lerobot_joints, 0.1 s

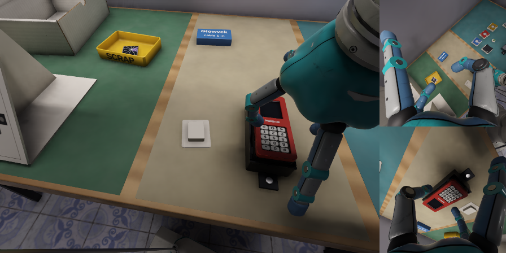R joints 96 23 -103 120 64 -64 20, 326 -22 60, 25 7 -97, -24 97 1, 56, tips 0 -35 123, 96 0 109, 0 35 123, -96 0 108. L joints 135 77 -99 130 -86 62 7, 420 179 407, 62 -17 -76, 13 -94 32, 45, tips 0 29 111, 95 0 110, 0 -29 111, -96 0 109. Torso joints 470. Base. Head 24 52. Camera 145 31 237, 56 25 -79, 41 -91 0
{"right_j1.pos": 96.3, "right_j2.pos": 23.4, "right_j3.pos": -103.5, "right_j4.pos": 119.9, "right_j5.pos": 63.9, "right_j6.pos": -64.3, "right_j7.pos": 20.5, "right_grip.pos": 44, "right_thumb_x.pos": 0.0, "right_thumb_y.pos": -34.7, "right_thumb_z.pos": 123.0, "right_index_x.pos": 95.7, "right_index_y.pos": 0.0, "right_index_z.pos": 108.7, "right_middle_x.pos": 0.0, "right_middle_y.pos": 34.7, "right_middle_z.pos": 122.9, "right_ring_x.pos": -95.8, "right_ring_y.pos": 0.0, "right_ring_z.pos": 108.4, "left_j1.pos": 135.0, "left_j2.pos": 77.3, "left_j3.pos": -99.5, "left_j4.pos": 130.3, "left_j5.pos": -86.3, "left_j6.pos": 62.1, "left_j7.pos": 7.4, "left_grip.pos": 36, "left_thumb_x.pos": 0.0, "left_thumb_y.pos": 29.2, "left_thumb_z.pos": 111.0, "left_index_x.pos": 94.6, "left_index_y.pos": 0.0, "left_index_z.pos": 110.0, "left_middle_x.pos": 0.0, "left_middle_y.pos": -29.2, "left_middle_z.pos": 111.2, "left_ring_x.pos": -95.7, "left_ring_y.pos": 0.0, "left_ring_z.pos": 108.6, "t1.pos": 470.3, "forward.pos": 0.0, "left.pos": 0.0, "turn_left.pos": 0.0, "pan.pos": 23.9, "tilt.pos": 51.8}

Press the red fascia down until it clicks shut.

{"right_j1.pos": 96.8, "right_j2.pos": 27.2, "right_j3.pos": -104.2, "right_j4.pos": 120.7, "right_j5.pos": 62.9, "right_j6.pos": -63.4, "right_j7.pos": 18.3, "right_grip.pos": 44, "right_thumb_x.pos": 0.0, "right_thumb_y.pos": -35.0, "right_thumb_z.pos": 123.1, "right_index_x.pos": 96.0, "right_index_y.pos": 0.0, "right_index_z.pos": 108.5, "right_middle_x.pos": 0.0, "right_middle_y.pos": 35.3, "right_middle_z.pos": 123.0, "right_ring_x.pos": -95.7, "right_ring_y.pos": 0.0, "right_ring_z.pos": 108.3, "left_j1.pos": 135.0, "left_j2.pos": 77.3, "left_j3.pos": -99.5, "left_j4.pos": 130.3, "left_j5.pos": -86.3, "left_j6.pos": 62.1, "left_j7.pos": 7.3, "left_grip.pos": 36, "left_thumb_x.pos": 0.0, "left_thumb_y.pos": 29.2, "left_thumb_z.pos": 111.0, "left_index_x.pos": 96.4, "left_index_y.pos": 0.0, "left_index_z.pos": 108.3, "left_middle_x.pos": 0.0, "left_middle_y.pos": -29.3, "left_middle_z.pos": 111.1, "left_ring_x.pos": -95.6, "left_ring_y.pos": 0.0, "left_ring_z.pos": 108.7, "t1.pos": 470.3, "forward.pos": 0.0, "left.pos": 0.0, "turn_left.pos": 0.0, "pan.pos": 23.8, "tilt.pos": 51.7}
